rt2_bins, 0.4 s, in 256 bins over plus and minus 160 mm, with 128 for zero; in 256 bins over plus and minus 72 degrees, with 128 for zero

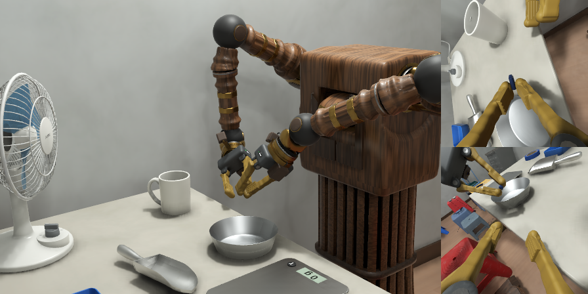R 431 -51 60, 48 81 -35, 55 -58 -59, 40. L 490 59 96, 42 -54 -73, -85 3 -52, 6. Camera 1210 1068 567, -52 -80 -28, -83 56 -4

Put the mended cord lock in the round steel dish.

0 120 114 138 130 126 125 153 151 158 130 136 152 141 255
